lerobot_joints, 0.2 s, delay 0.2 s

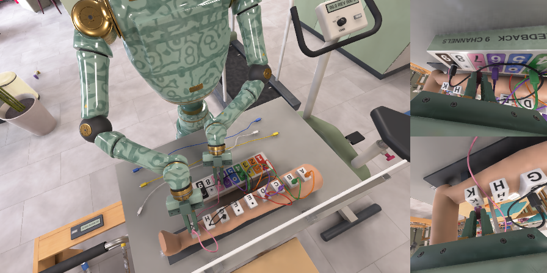R joints 45 30 -66 81 28 -69 89, 593 -217 139, 69 -12 -71, 17 99 0, 11. L joints 36 6 -78 77 12 -63 80, 470 -63 80, 65 -27 -71, 37 93 -1, 11. Torso joints 472. Base. Camera 716 -163 825, -52 15 -84, 40 91 -9
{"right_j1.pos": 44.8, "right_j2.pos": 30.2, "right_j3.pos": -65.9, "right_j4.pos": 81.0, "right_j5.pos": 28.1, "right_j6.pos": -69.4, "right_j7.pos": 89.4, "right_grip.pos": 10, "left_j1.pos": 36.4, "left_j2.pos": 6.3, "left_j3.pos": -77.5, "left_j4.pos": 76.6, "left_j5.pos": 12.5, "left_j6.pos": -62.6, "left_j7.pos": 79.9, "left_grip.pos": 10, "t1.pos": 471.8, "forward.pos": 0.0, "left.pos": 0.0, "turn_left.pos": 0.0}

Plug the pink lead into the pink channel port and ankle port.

{"right_j1.pos": 44.4, "right_j2.pos": 29.3, "right_j3.pos": -66.3, "right_j4.pos": 78.3, "right_j5.pos": 26.5, "right_j6.pos": -66.8, "right_j7.pos": 89.0, "right_grip.pos": 0, "left_j1.pos": 36.0, "left_j2.pos": 5.5, "left_j3.pos": -78.0, "left_j4.pos": 73.3, "left_j5.pos": 10.7, "left_j6.pos": -59.6, "left_j7.pos": 80.0, "left_grip.pos": 0, "t1.pos": 471.7, "forward.pos": 0.0, "left.pos": 0.0, "turn_left.pos": 0.0}
